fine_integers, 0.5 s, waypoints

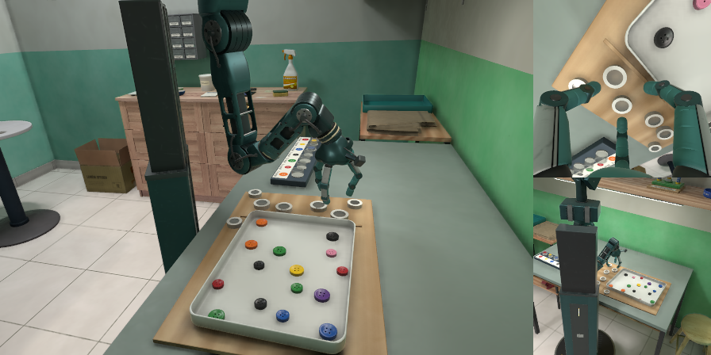R 311 -194 88, 0 1 -100, -98 19 0, 72, tips 0 -44 153, 39 22 152, -38 22 152. Base. Camera -19 -975 509, 17 90 -41, 98 -21 -4
31138,-19397,8840,-19879,24203,114,7218,0,-4444,15267,3855,2226,15233,-3829,2211,15233,0,0,0

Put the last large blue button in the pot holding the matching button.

26121,-38544,8803,-13633,28272,27,7253,0,-4524,15318,3879,2251,15238,-3791,2258,15240,4,1,4
